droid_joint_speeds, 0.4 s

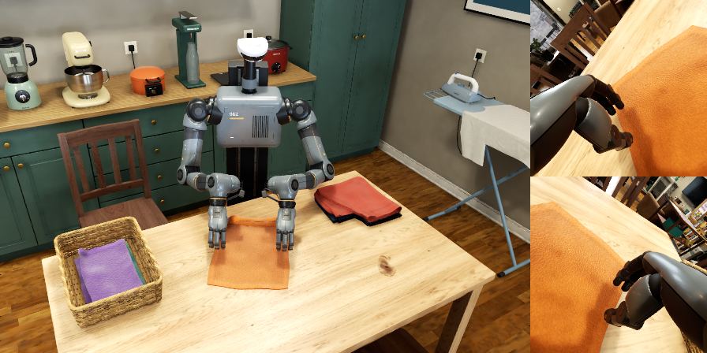R joints 18 13 -27 107 -3 -87 38, 578 -119 822, 0 -1 -100, 100 -8 0, 42, tips 17 17 124, 26 76 125, 6 76 124, -15 76 121. L joints 25 26 -35 106 12 -80 41, 600 106 825, 1 0 -100, -100 8 -1, 42, tips 17 -17 123, 26 -76 124, 6 -76 125, -15 -76 121. Torso joints 597. Base. Camera 1878 -77 1915, -85 7 -53, 7 100 3

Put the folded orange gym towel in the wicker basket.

[-0.06, -0.02, -0.06, -0.16, -0.08, 0.18, 0.09, 0.56, 0.000, 0.000, 0.000, 0.000, 0.000, 0.000, 0.000, 0.000, 0.000, 0.000, 0.000, 0.000, -0.03, -0.01, -0.04, -0.18, -0.02, 0.22, -0.04, 0.56, 0.000, 0.000, 0.000, 0.000, 0.000, 0.000, 0.000, 0.000, 0.000, 0.000, 0.000, 0.000, 0.000, 0.000, 0.000, 0.000]
